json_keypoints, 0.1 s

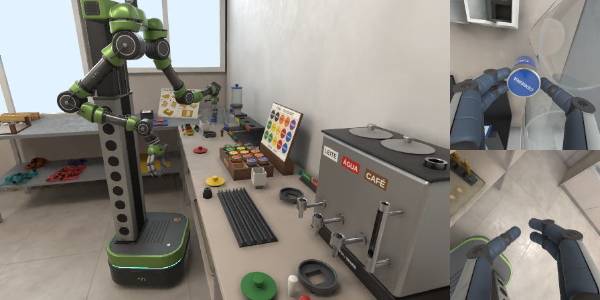R 175 -303 823, 14 -61 -78, -50 -72 48, 12, tips 0 -15 146, 12 14 147, -12 14 147. L 384 739 901, 0 0 -100, -26 97 0, 40, tips 0 28 145, 12 -29 146, -12 -29 146. Base. Camera 532 -1450 1358, -2 94 -34, 100 2 0
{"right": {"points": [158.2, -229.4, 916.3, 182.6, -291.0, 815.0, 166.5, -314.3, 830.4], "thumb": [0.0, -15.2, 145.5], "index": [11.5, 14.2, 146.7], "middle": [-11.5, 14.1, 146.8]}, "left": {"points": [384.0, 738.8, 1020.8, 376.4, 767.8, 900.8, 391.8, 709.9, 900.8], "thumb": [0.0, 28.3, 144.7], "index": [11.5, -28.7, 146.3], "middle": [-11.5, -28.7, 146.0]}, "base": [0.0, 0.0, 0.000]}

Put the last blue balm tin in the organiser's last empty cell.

{"right": {"points": [158.2, -229.5, 916.4, 182.5, -291.1, 815.1, 166.6, -314.2, 830.3], "thumb": [0.0, -14.7, 145.0], "index": [11.5, 13.5, 146.6], "middle": [-11.5, 14.0, 146.9]}, "left": {"points": [391.9, 722.4, 1072.3, 386.7, 744.3, 952.3, 397.1, 700.4, 952.3], "thumb": [0.0, 13.8, 140.9], "index": [11.5, -16.8, 143.4], "middle": [-11.5, -16.9, 143.1]}}
